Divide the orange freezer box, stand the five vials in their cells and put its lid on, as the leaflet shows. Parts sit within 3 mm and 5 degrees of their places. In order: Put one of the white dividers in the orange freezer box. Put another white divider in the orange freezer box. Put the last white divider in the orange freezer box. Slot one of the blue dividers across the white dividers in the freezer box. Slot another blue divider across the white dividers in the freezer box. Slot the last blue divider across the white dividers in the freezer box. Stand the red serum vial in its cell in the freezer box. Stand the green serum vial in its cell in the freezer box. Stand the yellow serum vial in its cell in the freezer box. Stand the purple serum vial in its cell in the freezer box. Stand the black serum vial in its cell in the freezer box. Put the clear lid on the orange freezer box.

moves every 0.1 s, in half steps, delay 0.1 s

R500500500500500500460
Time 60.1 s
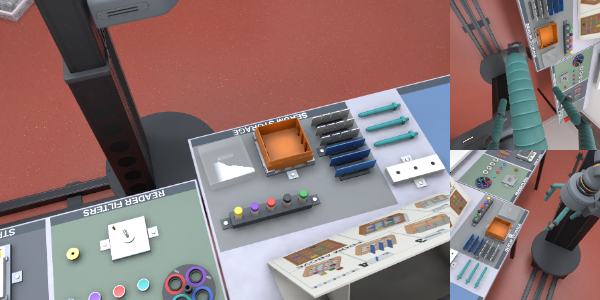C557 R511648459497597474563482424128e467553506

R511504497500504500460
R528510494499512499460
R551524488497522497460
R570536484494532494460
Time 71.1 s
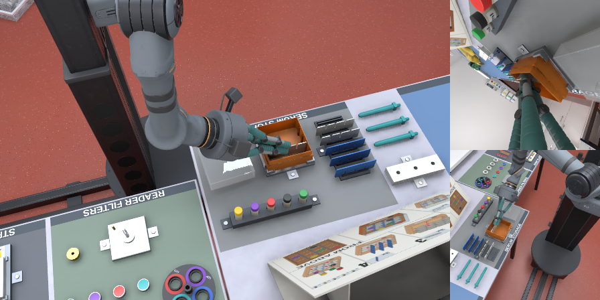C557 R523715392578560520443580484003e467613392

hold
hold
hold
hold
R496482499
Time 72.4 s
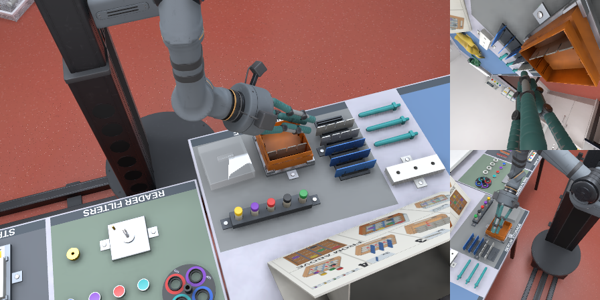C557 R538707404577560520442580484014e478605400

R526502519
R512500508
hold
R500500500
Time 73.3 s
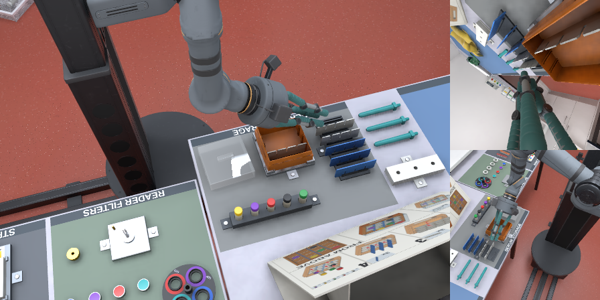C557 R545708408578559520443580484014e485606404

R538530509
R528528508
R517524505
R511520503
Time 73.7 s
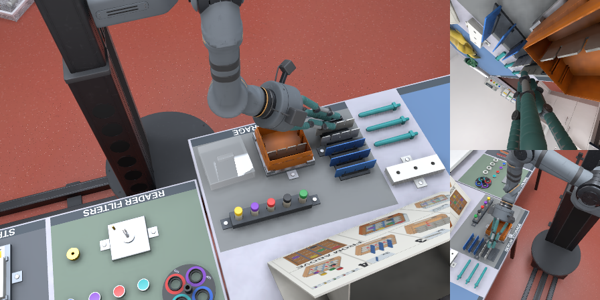C557 R552714410577560521442580485014e492612404

R509518503
R504510501
R501504501
hold
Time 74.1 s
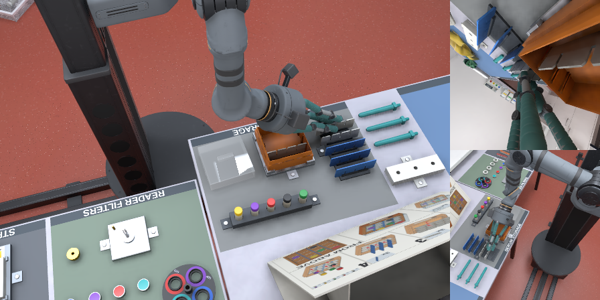C557 R554718410577560521442580485014e494615404

R500500500500500500486
hold
hold
hold
hold
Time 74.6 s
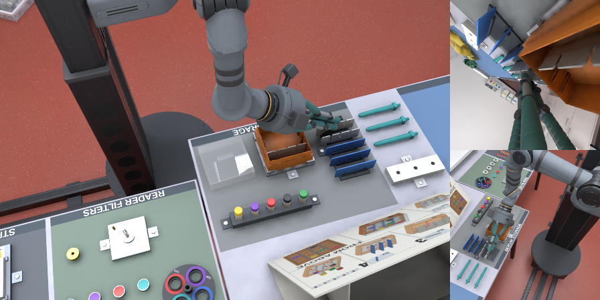C557 R554718410577560521442580485004e494615404

hold
hold
hold
R500484500
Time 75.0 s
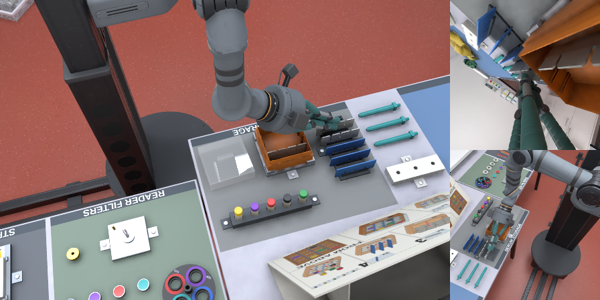C557 R554718410577560521442580485003e494615404

R500464500
R497442500
R491430497
R463444487e465448502
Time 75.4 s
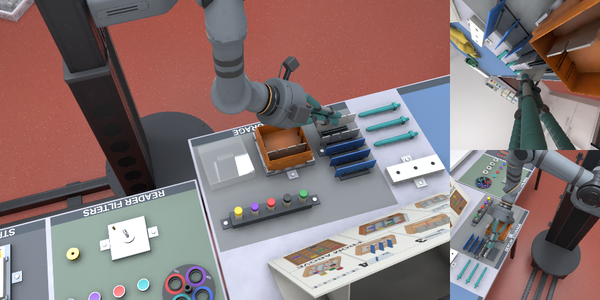C557 R554710410577560520442580485003e493608406

R432470473501500499500e439476483
R413490464e423496465
R409500462e423504465
R412502465
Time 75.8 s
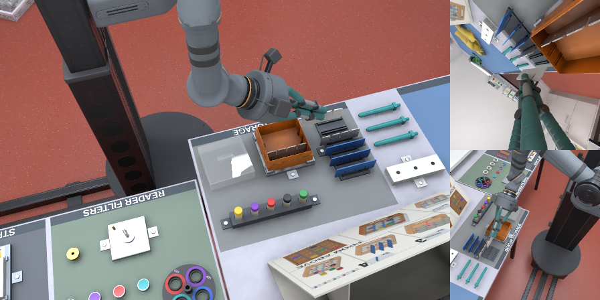C557 R541702405578560520442580485003e482601404

R416502469
R437512476
R460516484
R484512493
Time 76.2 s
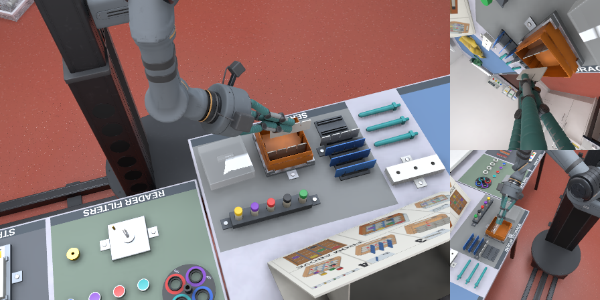C557 R524703399578559520443581485003e468602397

R496504499
hold
hold
hold
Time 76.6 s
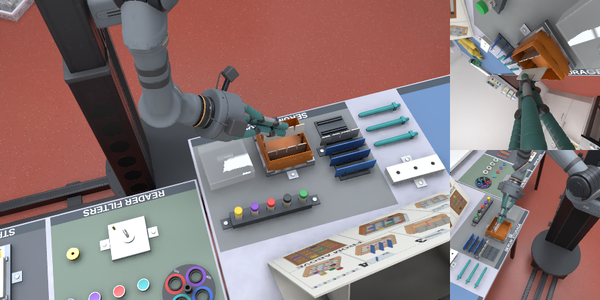C557 R522705398578560520442580485003e466603396

R500502500
R500506500
R500508500
R500510500
R500512500
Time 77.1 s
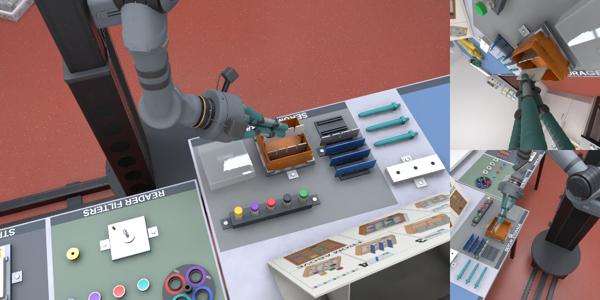C557 R522706398578560520442580485003e466604396

R500512500
R500510500
R500512500
R500512500
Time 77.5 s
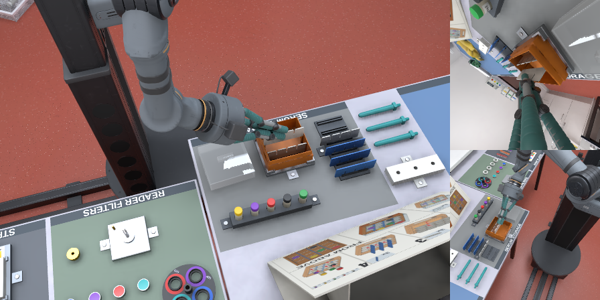C557 R522708398578560520442580485003e466606395

R500512500
R500510500
R500512500
R500512500
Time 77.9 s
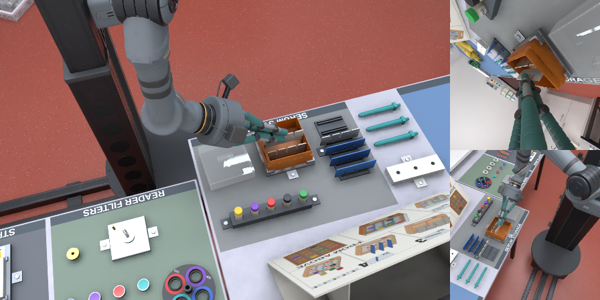C557 R522711398578560520442580485003e466609394

R500512500
R500510500
R500512500
R500512500
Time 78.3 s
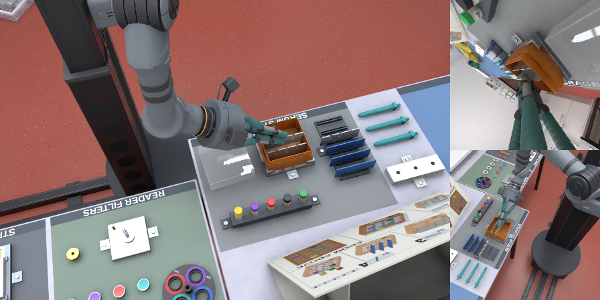C557 R522713398578560520442580485003e466611394

R500510500500500500510
R500506500500500500507
hold
hold
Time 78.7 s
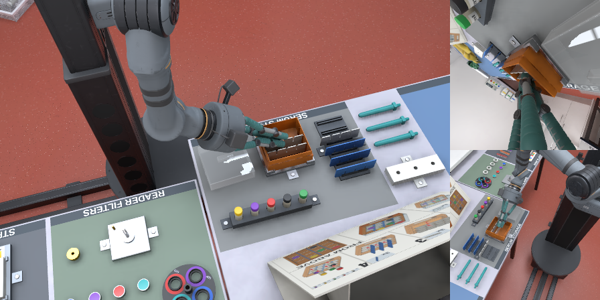C557 R522715398578560521442580485010e465613393

hold
hold
R496476499
R499454499500500500505
R527454501e527462523
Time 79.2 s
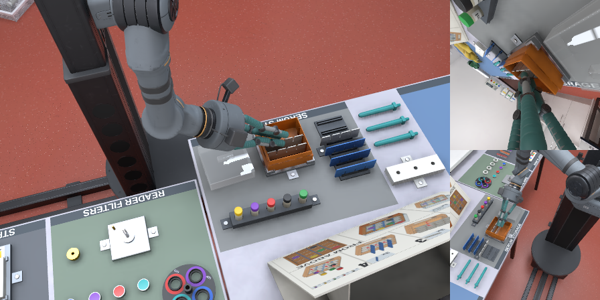C557 R522714398578560520442580485009e465611393

R565470507e559476528
R592488511e577490521
R598500511e580506515
R574504507
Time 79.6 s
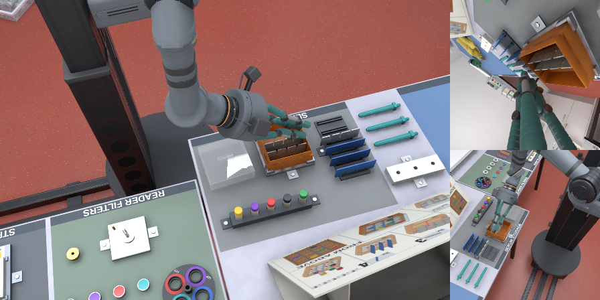C557 R536707399577560521442580485014e476605398

R547502503
R521500501
hold
hold
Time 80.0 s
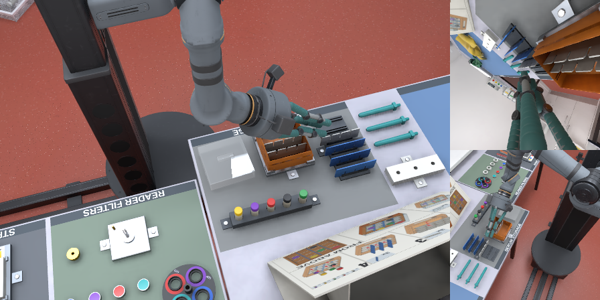C557 R545707400577560521442580485014e485606400

R500500500
R503502500
R516510504
R530518509
